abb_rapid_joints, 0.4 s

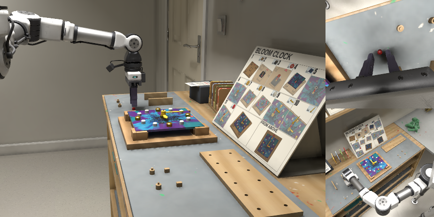R joints -59 99 101 88 80 79 3, 785 164 865, 0 0 -100, 49 87 0, 31. Torso joints 616. Base. Camera 42 -823 1182, 65 71 -27, 74 -67 0
MoveAbsJ [-59.4,99.4,101.2,87.5,80.1,79.5,3.2], vmax, fine, tool0;
g_MoveTo 30.7;
Set_torso [616.0];
Set_base [0.0,0.0,0.0];

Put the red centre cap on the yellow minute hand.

MoveAbsJ [-59.1,98.0,102.5,87.3,81.3,78.1,3.1], vmax, fine, tool0;
g_MoveTo 0.1;
Set_base [0.0,-0.1,0.0];
